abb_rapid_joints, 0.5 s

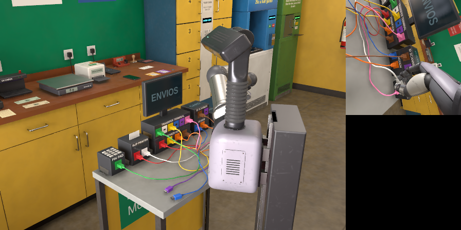R joints 147 52 -106 74 -94 86 44, 107 -674 998, 2 -23 -97, 100 0 2, 10, tips 13 28 104, 20 49 105, 5 53 105, -8 36 47. Torso joints 743. Base. Camera 21 1026 1617, 20 -91 -36, -98 -22 -1
MoveAbsJ [146.9,51.5,-106.0,74.1,-93.8,85.9,44.2], vmax, fine, tool0;
g_MoveTo 10.2;
Set_thumb [12.6,28.0,104.5];
Set_index [20.0,48.7,105.2];
Set_middle [5.4,52.9,105.3];
Set_ring [-8.2,36.0,46.8];
Set_torso [742.8];
Set_base [0.0,0.0,0.0];

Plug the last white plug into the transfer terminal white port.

MoveAbsJ [142.4,32.6,-96.8,97.1,-103.2,92.1,23.5], vmax, fine, tool0;
g_MoveTo 0.0;
Set_thumb [14.6,46.2,97.4];
Set_index [18.4,40.4,102.0];
Set_middle [5.1,43.5,101.4];
Set_ring [-8.2,35.3,47.5];
